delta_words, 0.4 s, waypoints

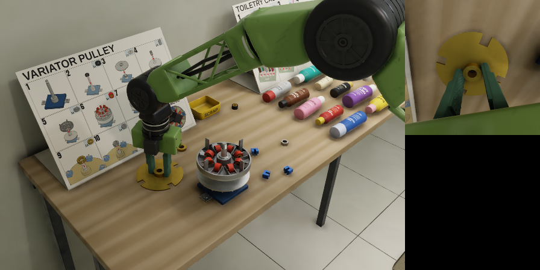R -108 690 806, 0 100 0, 95 0 -31, 32. Base. Camera 1495, 0 58 82, 100 0 0

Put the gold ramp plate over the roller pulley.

R up 2 close 13 B500500500
